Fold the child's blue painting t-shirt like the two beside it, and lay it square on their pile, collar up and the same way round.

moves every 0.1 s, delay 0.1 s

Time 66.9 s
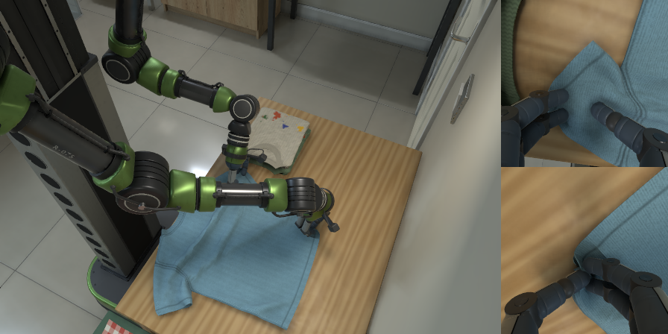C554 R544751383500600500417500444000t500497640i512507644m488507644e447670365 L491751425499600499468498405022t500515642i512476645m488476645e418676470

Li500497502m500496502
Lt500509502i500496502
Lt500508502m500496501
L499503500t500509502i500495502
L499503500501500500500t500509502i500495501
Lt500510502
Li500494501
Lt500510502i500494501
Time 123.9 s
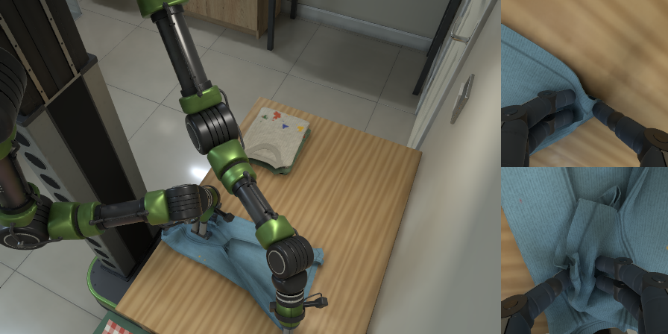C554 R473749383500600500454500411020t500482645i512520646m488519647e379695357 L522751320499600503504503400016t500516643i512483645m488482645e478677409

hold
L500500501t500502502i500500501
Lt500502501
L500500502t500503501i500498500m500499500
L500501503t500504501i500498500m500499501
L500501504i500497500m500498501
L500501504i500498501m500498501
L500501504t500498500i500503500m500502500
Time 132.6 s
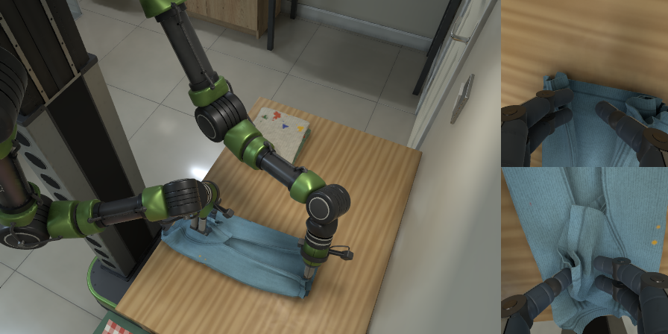C554 R473743383500600500454500411020t500481645i512518646m488518646e379695358 L541745356508598518466520408024t500521646i512480646m488480647e482684424

R501487496500498500500t500490500i500510500m500510500 L502491507499504501500
R502491494499496500500 L502489508495505503500
R503493490499493499500m500506500 L502488509494506504500
R505495485499492499500 L502488510492506504500
R507495479499491498500 L502489511492506505500
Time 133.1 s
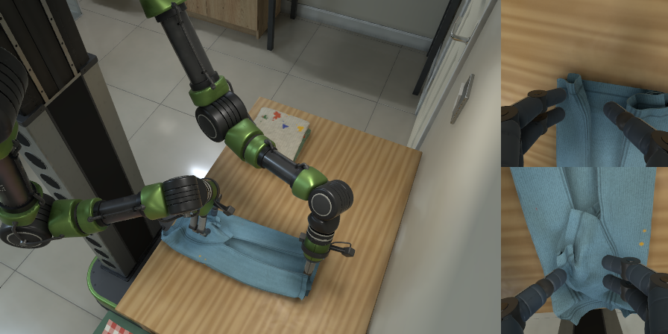C554 R473738381501600500456500410037t500472646i512527646m488527647e380695358 L542742358509598519462521410040t500529646i512473646m488472647e483684425

R509496474499491499500 L502491511492507505500
R511496469499491499500 L503493512493511504500
R512497467499492499500 L502495512494515502500
R513498464499492499500 L502496513494517501500
R513498464499493499500 L501496512495518500500
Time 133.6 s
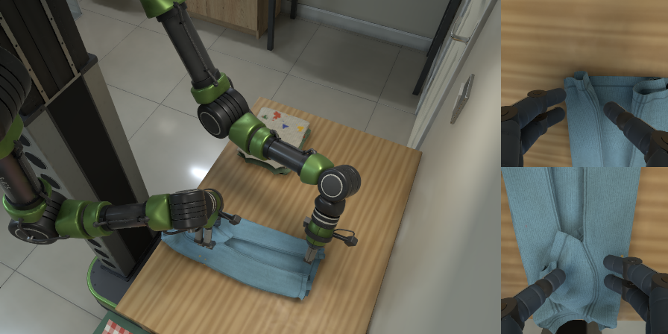C554 R477736371503600499467500405040t500471646i512528646m488528647e385696361 L543739363504600508449509414040t500529646i512472646m488472647e484686429

R513498463499493499500 L501496512496518500500
R513498465499493499500 L501497512496517500500
R512499467499494499500 L501498511497515500500
R510499471499495499500 L501499509497512500500
R507499480 L500499506498508500500
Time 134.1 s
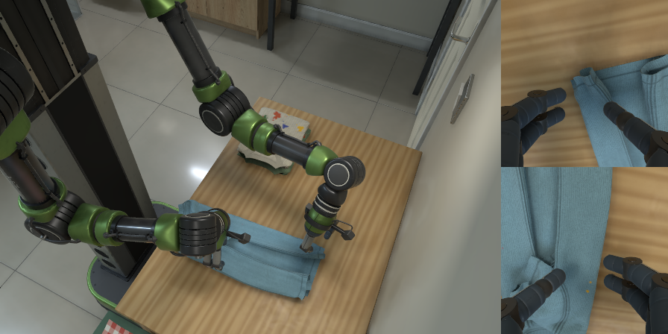C554 R482736357504600498477499403040t500471646i512528646m488528647e394697362 L544738367505600500431504428040t500529646i512472646m488472647e485686432

L500499504
L499499502
hold
hold
hold
R499495501e501494500 L499494500e501494499
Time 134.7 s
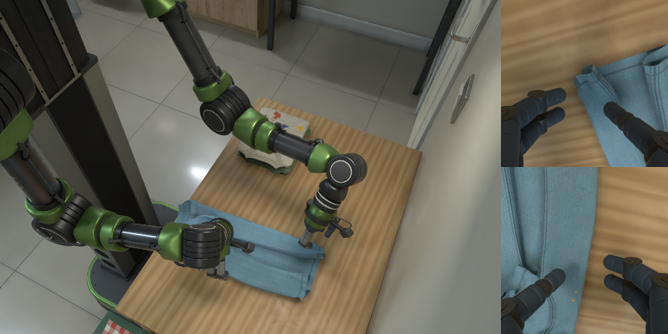C554 R484736351505600498479499402040t500471646i512528646m488528647e397697361 L544738368505600498426502433040t500529646i512472646m488472647e485686433

R499487501e501486500 L499486500e501485499
R499476501e501478500 L499476500e501477499
R499468501e502473499 L499468501e501472499
R499465500e502471499 L499465501e502470499
R499467500e502471499 L499466501e502470499
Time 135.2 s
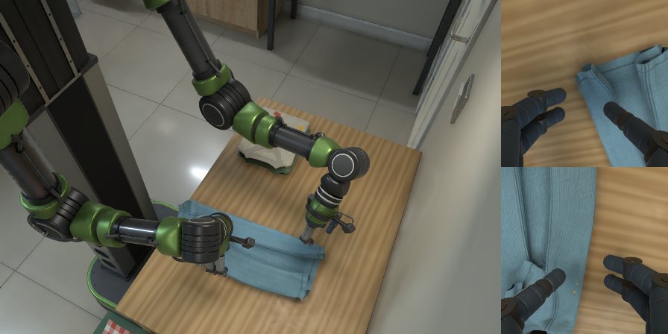C554 R484729352505600498479499402040t500471646i512528646m488528647e397692361 L544730368505600498426502433040t500529646i512472646m488472647e485681432

R499470500e501471500 L499469501e502470499
R499475501e500471500 L500475501e501470500
Re500477500 L499484501e501477500
R499492501 L499492501
hold
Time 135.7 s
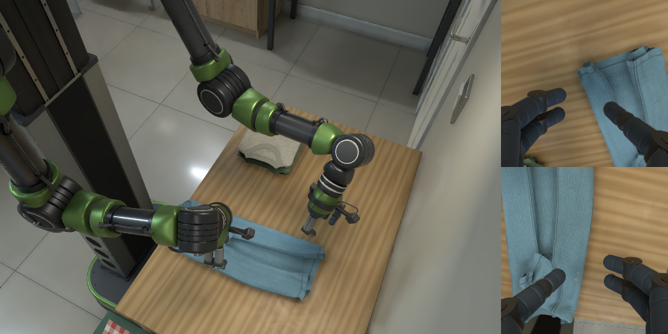C554 R484719351505600498479499402040t500471646i512528646m488528647e397681361 L544721368505600498426502433040t500529646i512472646m488472647e485670432

R500498500
hold
hold
hold
R503501499500497498500 L500501502499502500500t500498500m500501500
R507503497499494497500t500504499i500498500m500497499 L500503503498505499500t500499500i500501500
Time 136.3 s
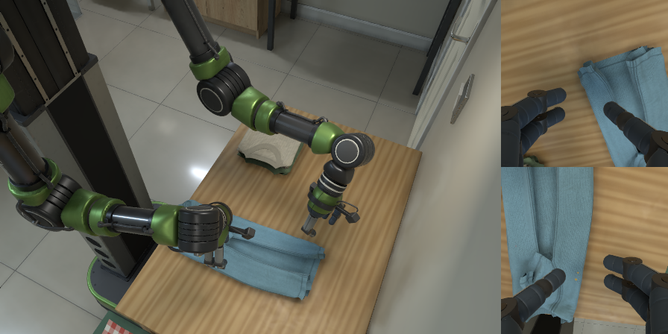C554 R484719351505600498479499402040t500471646i512528646m488528647e397680361 L544720368505600498426502433040t500529646i512472646m488472647e485668433

R511506495499492495500t500501500i500501500m500499500 L500505504496507498500
R514508494499490495500t500503500i500498500m500497500 L500506505496509498500
R516509493500489494500t500499500i500499500m500500501 L500507506495510498500
R518509492500488493500t500499500 L500508507495511497500
R519510492499487492500m500501500 L500509507495511497500
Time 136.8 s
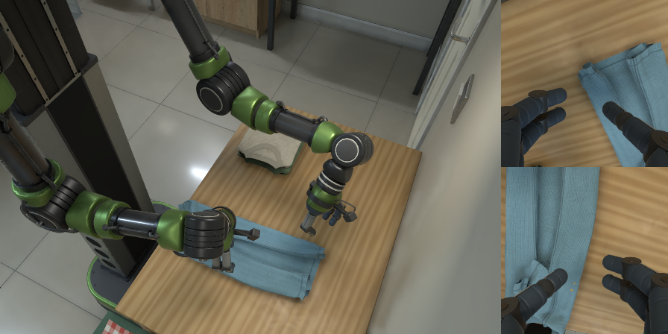C554 R489721349510599498489499401036t500473645i512527646m488526647e400680360 L544722369506600494420501440038t500528646i512473646m488473647e484669434

R519511492499486492500 L500509507494512497500
R520511492499485492500 L500509506494513497500
R521511492499485491500 L500509506494514497500
R522511492499484491500 L500510506494514496500
R522512491499484490500 L500510506493515496500
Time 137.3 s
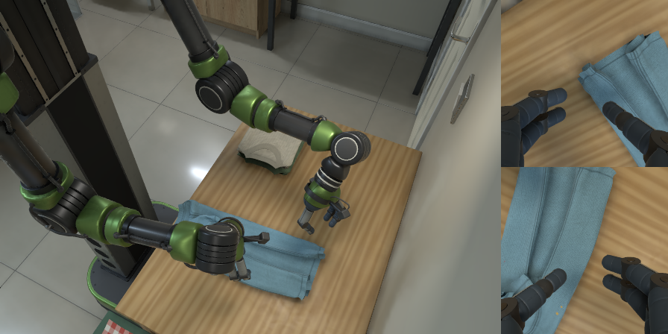C554 R497725346521598500508498400038t500472645i512527646m488527647e406680358 L545726372509598485411500454038t500528646i512473646m488473647e483670436

R521512492499483490500 L499511505493515496500
R521512492499483490500 L499510504493515496500
R521511493499482490500 L499510503493515496500
R521511492499482491500 L499510503493516496500
R520511493499482493500 L499510502495516497500
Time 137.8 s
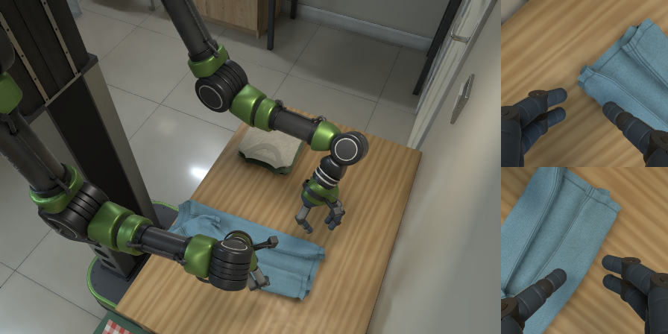C554 R506730343533594505530495405038t500472645i512527646m488527647e412679355 L545730373510596474404502472038t500528646i512473646m488473647e483671438

R520510493499482496500 L499510501497516497500
R520510494498483498500 L499509500498516497500
R520509495498483499500 L498509500499515497500
R519509496498483500500 L498509500499515497500
R518508498498483500500 L498508499499515498500
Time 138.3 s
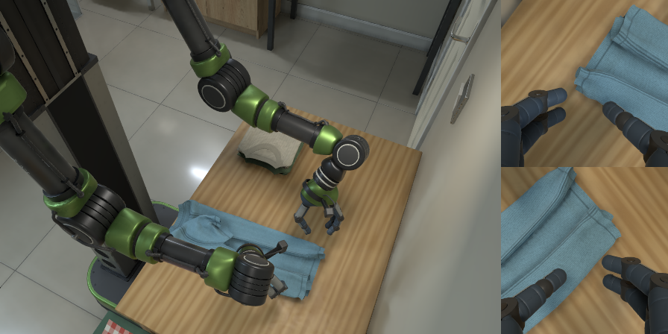C554 R514735340537592512551491414038t500472645i512527646m488527647e423677351 L545734373507594467400505493038t500528646i512473646m488473647e485670437

R517508498498484500500 L498508499499515498500
R517507499498484500500 L498508498500514498500
R516507499498485500500 L498507498500514497500
R515506500498485500500 L497506497500513497500
R514506500498486500500 L497506498499512498500
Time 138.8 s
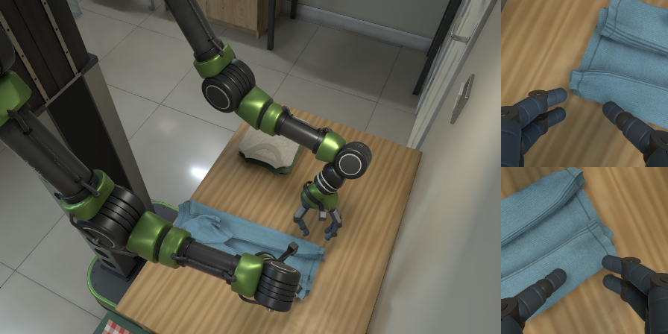C554 R521738339533593517568489428038t500472645i512527646m488527647e434672347 L544738372503594465401508512038t500528646i512473646m488473647e488668435

R513505501499487500500 L497506498499512498500
R511505501499488500500 L497505497499511498500
R510504502499489500500 L498504497500510498500
R509503501499490500500 L497504497500509498500
R507502502499491500500 L498503497500508499500
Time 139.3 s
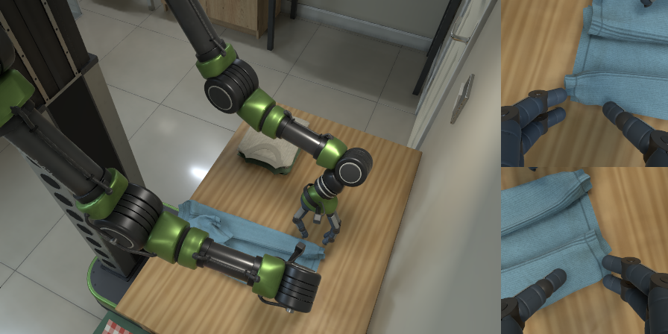C554 R527741340530593521580488441038t500472645i512527646m488527647e444668345 L544740371500593464405511528038t500528646i512473646m488473647e489666433

R505501501 L498502498
hold
hold
hold
hold
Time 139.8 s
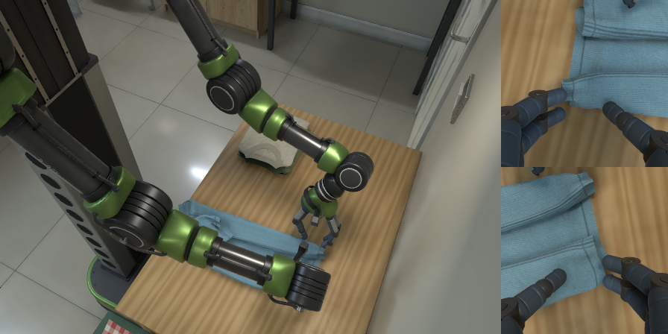C554 R529741340528593523584488448038t500472645i512527646m488527647e448665344 L543741370499593464407512534038t500528646i512473646m488473647e491665431

R499501500 L498501500
R498503500 L498503499
R498505500 L497505498
R498506500500500501500 L497506498
R498507500 L496507497501500501500
R498508500 L496508497
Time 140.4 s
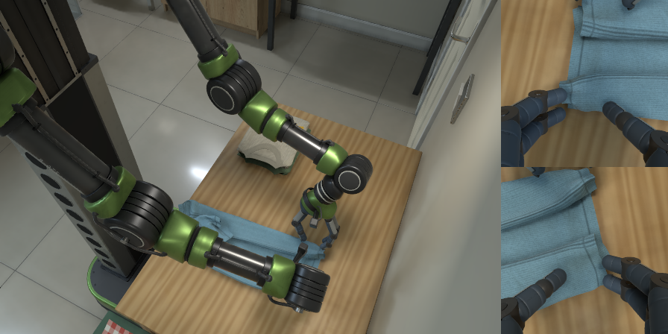C554 R529743340528593523584488448038t500472645i512527646m488527647e449665344 L543743370499593464407512534038t500528646i512473646m488473647e491665431

R498508500501500501500 L495509497
R498509500 L495509497501500501500
R498509500501500501500 L496509496
R497509501 L496509497500500501500
R497508501500500501500 L496508497500500501500
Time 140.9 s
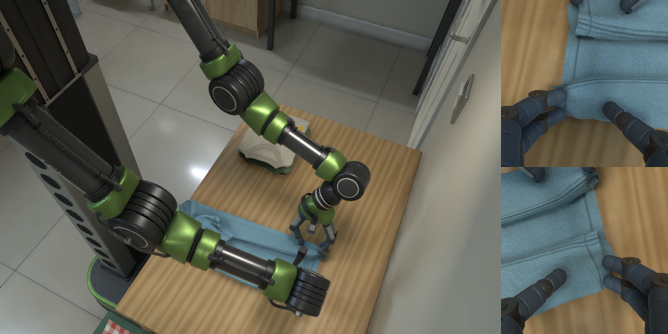C554 R528747340526593524585490448038t500472645i512527646m488527647e451663343 L541747368497594465407510535038t500528646i512473646m488473647e492663428

R498507500500500501500 L496508497500500501500
R498507500 L496506498
R499505500500500501500 L497505498501500501500
R498504500
L498502500
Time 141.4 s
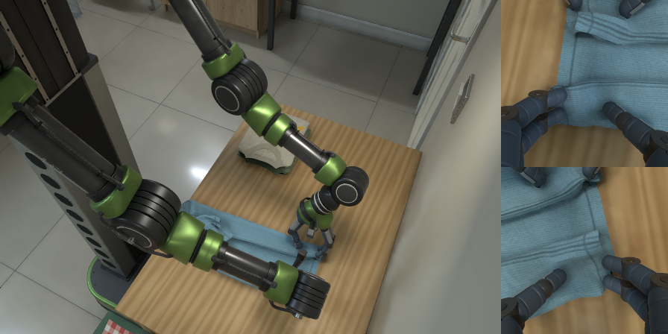C554 R528749340525594524585491448037t500472645i512527646m488527647e453661342 L540750367496594466407509535038t500528646i512473646m488473647e494661427

R498503500500500500500
Rt500499501 Lt500501500
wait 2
R498502501 L498501500t500501500
R497502501t500506499i500495499m500495499 L497501501499500499500t500495499i500504499m500505499
R496503502499500499500t500515495i500489497m500488497 L496501501t500486496i500510497m500511497
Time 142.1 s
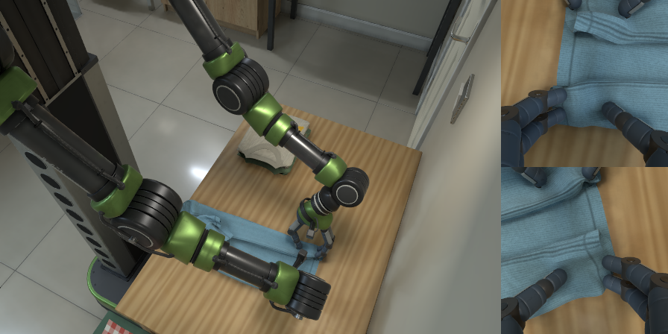C554 R528750340524594525585492448037t500473645i512527646m488527647e454661342 L540750367495594466407508535037t500527645i512473646m488473647e495660426

R496503502499500498500t500524491i500481495m500480494 L496501501t500478492i500517495m500518495
R496502502t500527488i500479493m500478492 L496500501499500498500t500473488i500522493m500522493
R496500503499500498500t500518492i500484494m500483494 L496499502t500481492
R496499503499500498500t500507498i500491498m500491498 L495499502499500498500t500491498i500510498m500510498
R496499503499500498500t500501502i500497500m500496500 L496499502499500498500t500496501i500506500m500506500
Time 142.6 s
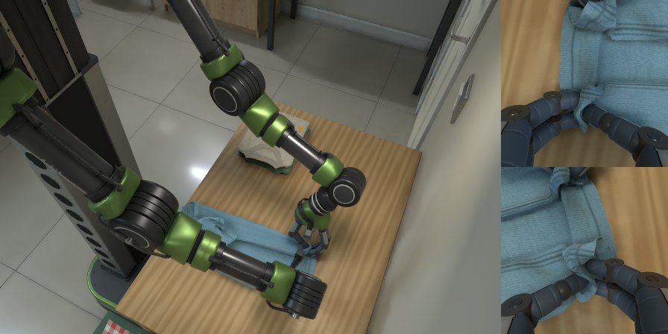C554 R527751340526594524585490448000t500496637i512509641m488509641e451663343 L539751367497594465407510535000t500506638i512489642m488490642e492663427

R495499502499500498500t500499503i500499501m500498501 L495499502499500498500t500498501i500504500m500504500
R496499502499500498500t500499503i500499501 L496499502499500498500t500499501i500504500
R496500502499500498500t500498503i500499501m500498501 L496500502499500498500t500500502i500503500m500503500
R496500503499500498500t500500501i500498500m500497500 L496500502499500498500t500500501
R496500503499500497500i500497500m500496500 L496500502499500497500t500499500m500504499
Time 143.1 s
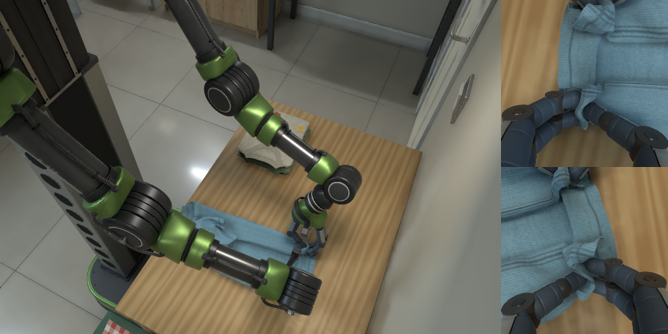C554 R526750341528593523584487448000t500494641i512509644m488509644e448665344 L538750368499593464407512535000t500507641i512489645m488489645e489665429

R496500503498500497500t500503499i500496499m500495499 L495500502499500497500t500497499i500505498m500505498
R495501503498500496500t500504499i500496499m500495498 L495500502498500496500t500496499i500506498m500506498
R496500502498500496500t500506498i500494498m500493498 L495500502498500496500t500493497i500508497m500508497
R496501502t500511495i500490496m500489496 L496500501498500497500t500486493i500514494m500514494
R497501501499500498500
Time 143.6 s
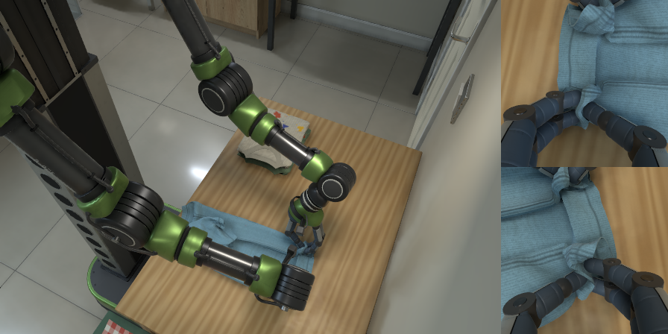C554 R525750342532592521584482448000t500495641i512508644m488508645e443668346 L537750368503593462408517534000t500507642i512490645m488490645e485668432

hold
Rt500508496i500491497m500490496
Rt500507497i500492497m500491497 Lt500488494i500513495
Rt500510495i500490496m500489495 Lt500484492i500515493m500516493
Rt500519488i500483491m500482490 Lt500479487i500520490m500520490
Rt500521487i500481490m500480490 Lt500478487m500521490
Rt500521487i500481490m500480490 Lt500478486i500521489m500521489
hold
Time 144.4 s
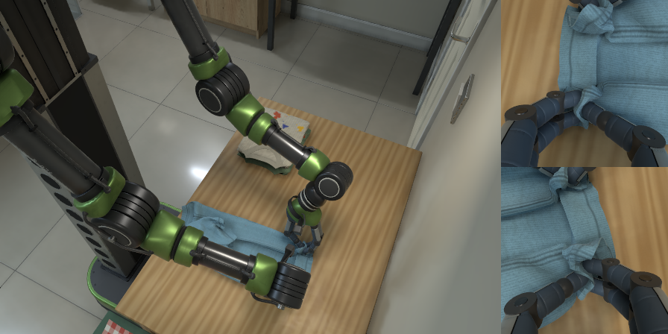C554 R524750342534592520583480448000t500496641i512507644m488507644e441669347 L536750368504592461408519534000t500505642i512491645m488491645e484669433

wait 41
R496493502498500496500 L497492502498500495500
R494485503496500492500 L494484503496500491500
R491478505495500489500 L491478504494500488500
R489473505494500488500 L489474505494500488500t500479487
R488473506494500488500 L488473505494500488500
R487473505494500488500 L488473505495500489500
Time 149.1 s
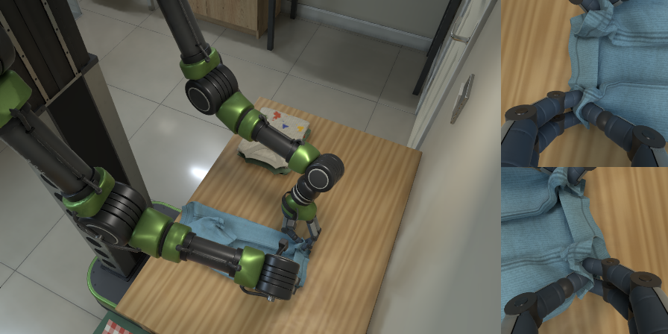C554 R522745342542589516581470449000t500496641i512507644m488506645e432674350 L535745369514589457410530533000t500505641i512491645m488491645e475674439

R487475505495500489500 L487474505495500489500
R486475506495500489500 L486475506495500490500
R485476506495500490500 L485476507495500490500
R484476507495500490500 L484476507495500490500
R483477507495500490500 L483477508495500490500
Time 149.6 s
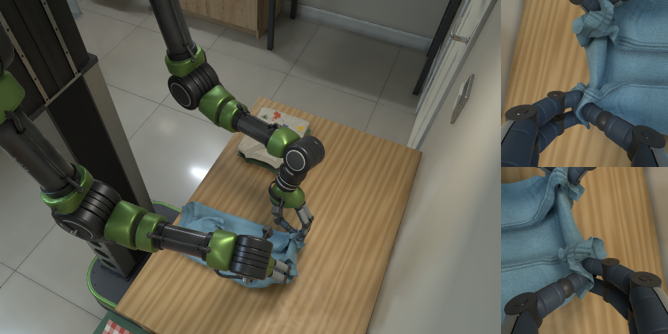C554 R518736344554584510576456452000t500496641i512507644m488506645e417678355 L531736370525584452415543531000t500505641i512491645m488491645e463678447

R482478508496499490500 L482478508495500490500
R482480508496499490500 L481480508495500491500
R482481508496500491500 L482481507495500491500
R486487506 L486486506
R492492504498500496500
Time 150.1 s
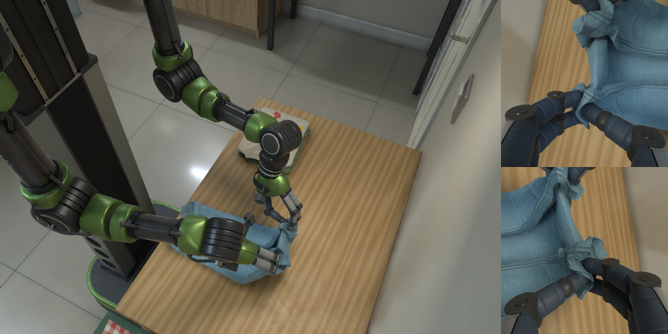C554 R512727347565576505569443456000t500496641i512507644m488506645e404680359 L524727374536576446422556527000t500505641i512491645m488491645e452680456

hold
hold
R499499500
hold
hold
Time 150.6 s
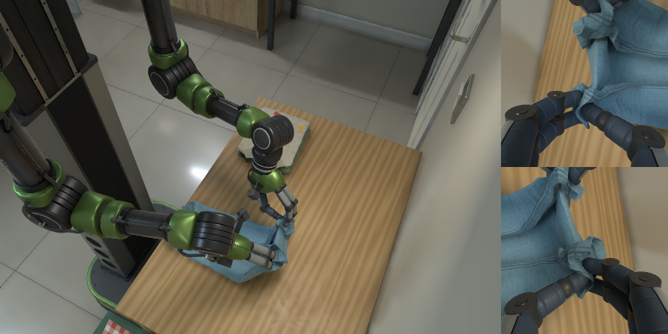C554 R510725348568573504567440457000t500496641i512507644m488506645e400680360 L522725374539574445424559526000t500505641i512491645m488491645e450680458

R492495503499500497500 L493495503498500497500
R486491505497500495500 L487491506497500494500
R481487507496500492500 L482487509496500492500
R478486508496500491500 L479486511496500491500
R477487509496500491500 L478487511496500491500
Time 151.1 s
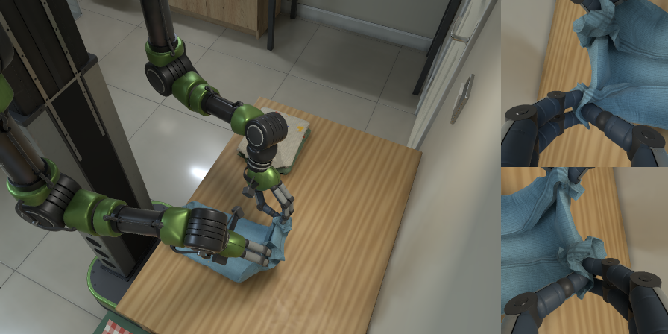C554 R507723349571571502565436458000t500496641i512507644m488506645e395680361 L519723375542571443427563525000t500504641i512491645m488491645e446680462

R477488509496500492500 L477489511496500491500
R477490508497500494500 L478490511
R477491508 L478491511
R476493508499500498500 L478492511
R476494509 L477494511
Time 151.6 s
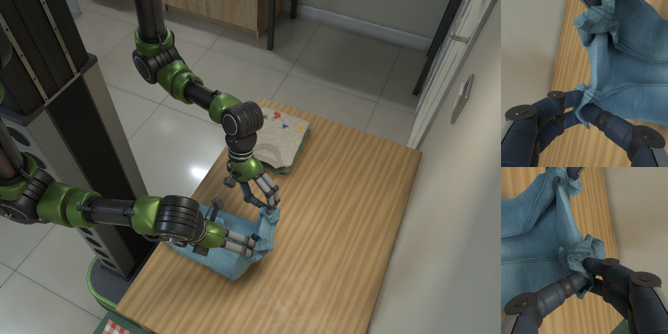C554 R499719351577564499559429461000t500496641i512506644m488506645e382678364 L512719379548564441433571522000t500504641i512491645m488491645e437678472

R476496509 L477496511
R476497509 L477497511
R476499509 L477499511
R476500509 L477500510
R477502509 L477502510
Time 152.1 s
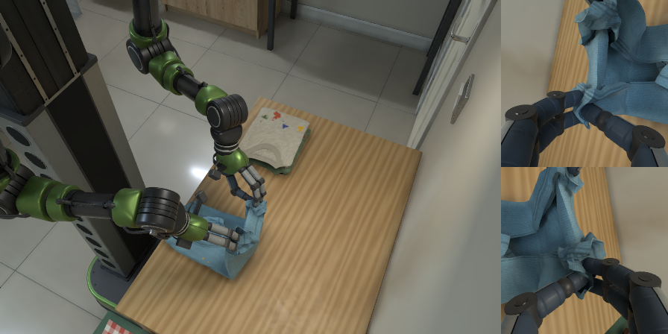C554 R489717355578563499558428461000t500496641i512506644m488506645e372675366 L502717384549564440433571522000t500504641i512491645m488491645e432676479

R478503509 L477504510
R478505509 L478505510
R478507509 L478507509
R478508509 L479508509
R479510509 L479510509
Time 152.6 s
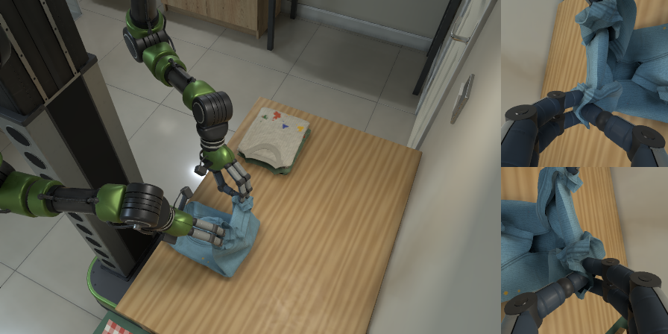C554 R481718359578563499558428461000t500496641i512506644m488506645e363672366 L494718387549564440433571522000t500504641i512491645m488491645e429673487

R480511509 L480511509
R481512508 L480512508
R481513507 L481513508
R482514507 L482514508
R483516507 L483515507
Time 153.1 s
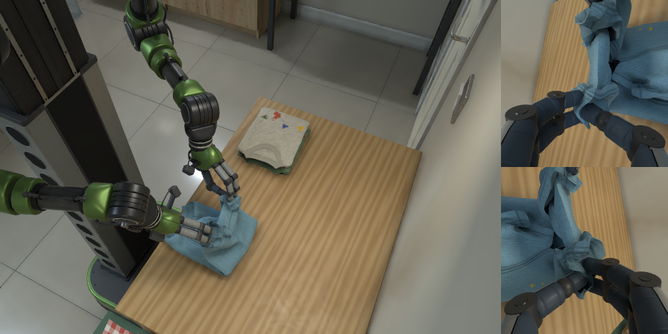C554 R473723362578563499558428461000t500496641i512506644m488506645e355668365 L486723391549564440433571522000t500504641i512491645m488491645e429670495

R484516507 L484517507
R484518506 L485517506
R485518506 L486519506
R486519505 L487519506
R488519505 L488519505
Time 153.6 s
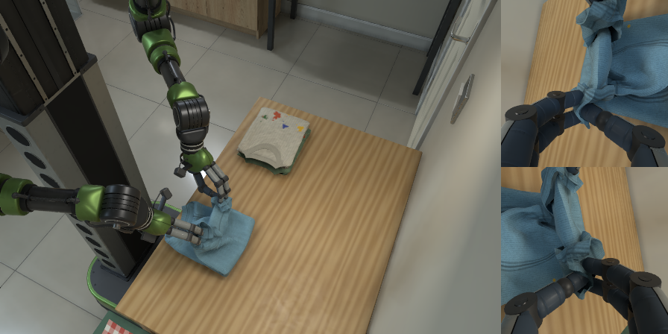C554 R467729364578563499558428461000t500496641i512506644m488506645e349665363 L480729393549564440434571522000t500504641i512491645m488491645e431668501

R489520505 L489520505
R490521504 L490520504
R491521504 L491521504
R492520503 L492520503
R495515502 L494515503
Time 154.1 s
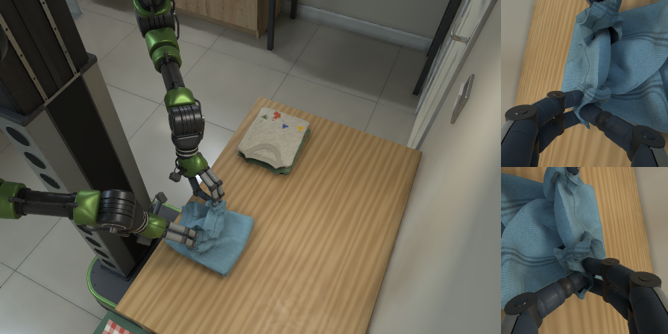C554 R463736366578563499558428461000t500496641i512506644m488506645e347663360 L476736395549564440434572522000t500504641i512491645m488491645e434667504

hold
hold
hold
L500501500
hold
hold
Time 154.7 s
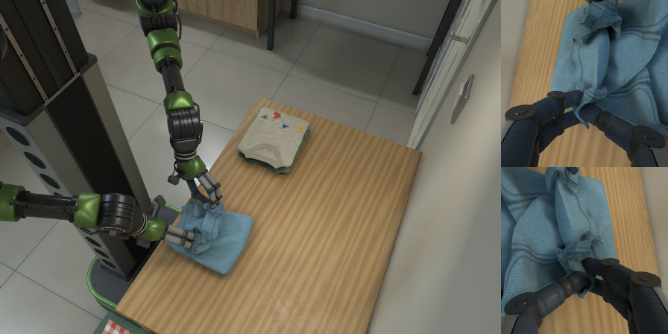C554 R461741367578563499558428461000t500496641i512506644m488506645e347663359 L474741396549564440433571522000t500504641i512491645m488491645e436667504

hold
L501500499
R500500499
hold
hold
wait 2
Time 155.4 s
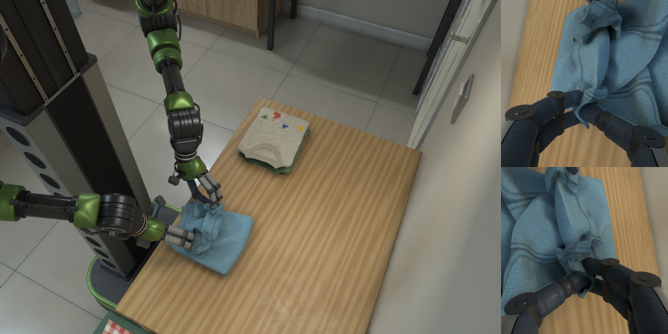C554 R461741366578563499558428461000t500496641i512506644m488506645e347663360 L474741395549564440433571522000t500504641i512491645m488491645e435667504

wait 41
R499500501501500502500t500518490i500484492m500484492 L499501500501500502500t500483490i500518491m500518491
R497501502502500505500t500505498i500495498m500494497 L497501501502500504500t500495498i500507497m500507497
R496500503503500507500t500491503i500506501m500506501 L496501502503500506500t500508504i500496501m500496501
R496500503504500507500t500488504i500509502m500509502 L495500502503500507500t500513505i500493502m500492502
R496500503504500507500t500483505i500513503m500513502 L495500502504500508500t500516504i500490501m500489501
R496500502504500508500t500490502i500508501m500508501 L495499502504500508500t500510502i500494501m500493501
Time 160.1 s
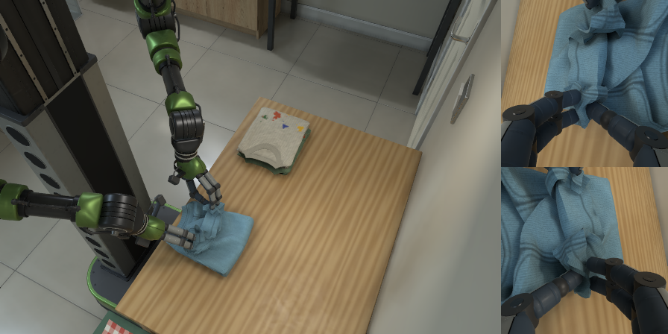C554 R460741367573568501562433459008t500487644i512512646m488512646e348664360 L473741396545568442429567524009t500513645i512487646m488487646e434668503

R495500502504500508500t500494501i500506501m500506501 L495499501504500508500t500506500i500494500m500495500
R495499502504500508500t500497500i500503500m500503500 L495499502503500508500t500503500i500496500m500496500
R495499503504500508500t500497500i500504500m500504500 L495500502503500508500t500503500i500496500
R495499503504500508500t500497500m500504500 L494500502504500508500t500504500i500496500m500496500
R495500503504500508500t500497500i500504500m500504500 L494500502504500508500m500497500
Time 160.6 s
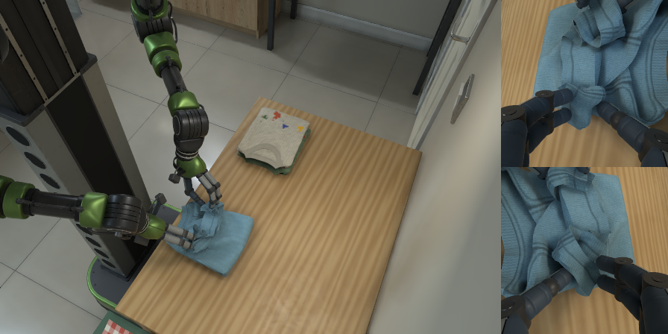C554 R458741368566575505569442456026t500478646i512521647m488521647e350665363 L471741397537575446423557527027t500522646i512479647m488479647e432669500

R495500503504500507500 L494499502504500508500
R493499504503500506500 L493499503503500507500
R491498505502500505500 L491498504502500505500i500499500
R489497505501500504500 L489497506502500504500
R489496506501500503500 L488496506502500503500
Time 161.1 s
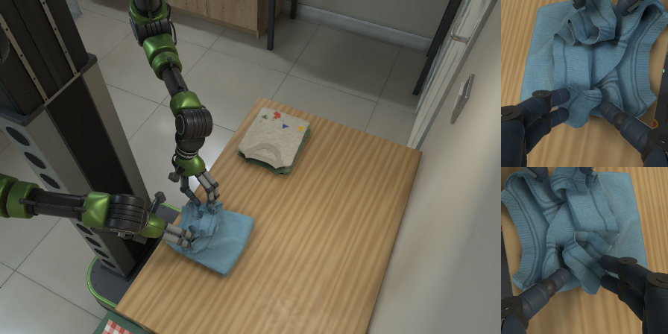C554 R455741370559580508573450454032t500475646i512524647m488524647e352666364 L468741398530580449418549529032t500525646i512476647m488476647e431670498

R488495506501500503500 L488495506502500503500
R488494506502500503500 L488494506
R488493505502500503500 L488493506501501503500
R489492505502500503500 L489492506501500503500t500504500i500496500m500496500
R492491502 L494491505501498503500t500512500i500488500m500487500
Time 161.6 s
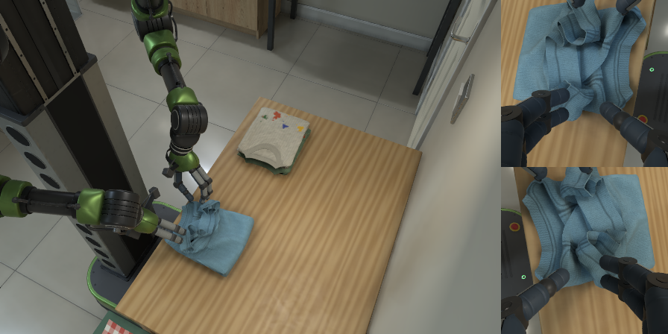C554 R450739372556582509575454453032t500475646i512524647m488524647e349665363 L463739401527583451416545530032t500525646i512476647m488476647e432668501

R495490498500501501500 L500491504500496503500t500513500i500487500m500486500
R498489493500502500500 L505489503500494503500t500510500i500490500
R500488491 L507488502500492504500
R501487489500502500500 L509487502500490504500
R502486488500502500500 L510487503500490504500
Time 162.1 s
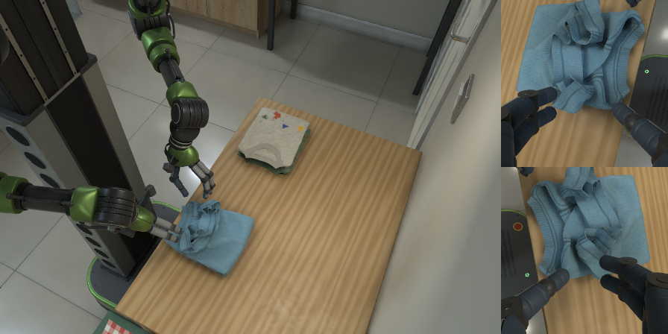C554 R449735371555583509575456451032t500475646i512524647m488524647e347663365 L463735402526584453412541525059t500539646i512463647m488462647e430667502

R502486487500503500500 L511486503499489504500
R502486486500503499500 L511486502499488505500
R503486485500503499500 L512486501499487505500
R503487485500503499500 L512487500500487506500t500504500i500496500m500496500
R505489484499503500500 L513488498500486506500t500510500i500489500m500490500
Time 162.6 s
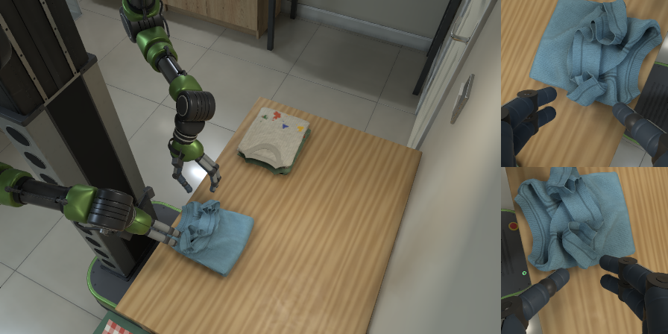C554 R449729365556583507573455448032t500475646i512524647m488524647e348663372 L468730403528586456407536510060t500539646i512462647m488462647e426667500

R505491483499503500500 L513489496501485507500i500490500
R506493483499503500500 L513490495502483508500
R506493482499503500500 L514490495502482508500
R507493482499503500500 L514490494503482509500
R508494482499503499500 L514490494503482509500
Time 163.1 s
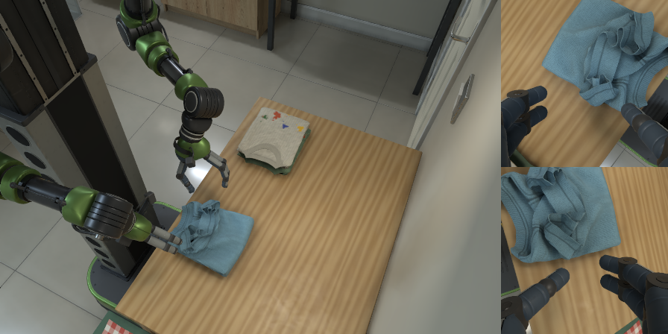C554 R451726359556583504571455446032t500475646i512524647m488524647e352665378 L473726402528589464404526490079t500548646i512452647m488453647e424669494

R508494482499503499500 L514491493503482509500
R509495482499503500500 L514492493503482509500
R510495482499503500500 L514493492503482509500
R510496482499503500500 L513493492503482509500
R510496482 L513493492503482509500
